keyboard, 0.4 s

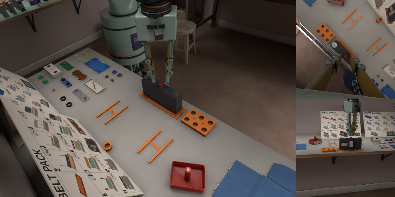R 3 456 575, 0 100 0, -99 0 12, 39. Base. Camera 606, -7 71 70, 100 9 0

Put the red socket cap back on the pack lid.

> d18 r66 w19 z41
